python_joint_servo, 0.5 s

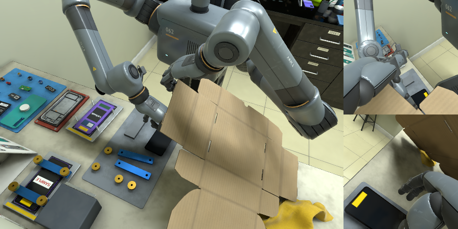R joints 120 48 -122 113 -17 28 110, 389 79 906, -2 -1 -100, -16 99 -1, 89, tips 17 -6 124, 28 99 125, 6 99 125, -13 40 66. L joints 54 71 -3 124 133 -104 0, 360 167 1116, -23 11 -97, -12 98 14, 0, tips 67 -95 79, 27 -81 105, 6 -85 111, -16 -79 106. Torso joints 547. Camera 755 349 1516, -55 -33 -77, -57 82 5
right.servo_j([2.095, 0.846, -2.130, 1.968, -0.304, 0.481, 1.928])
right.gripper.move(0.089)
right.move_thumb(0.017, -0.006, 0.124)
right.move_index(0.028, 0.099, 0.125)
right.move_middle(0.006, 0.099, 0.125)
right.move_ring(-0.013, 0.040, 0.066)
left.servo_j([0.936, 1.243, -0.049, 2.172, 2.324, -1.808, 0.003])
left.gripper.move(0.000)
left.move_thumb(0.067, -0.095, 0.079)
left.move_index(0.027, -0.081, 0.105)
left.move_middle(0.006, -0.085, 0.111)
left.move_ring(-0.016, -0.079, 0.106)
torso.move(0.547)

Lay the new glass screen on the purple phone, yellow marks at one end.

right.servo_j([2.058, 0.779, -2.129, 1.957, -0.304, 0.398, 1.938])
right.move_index(0.028, 0.100, 0.125)
left.servo_j([0.933, 1.245, -0.045, 2.172, 2.325, -1.807, 0.002])
left.move_index(0.028, -0.081, 0.105)
left.move_ring(-0.016, -0.079, 0.105)
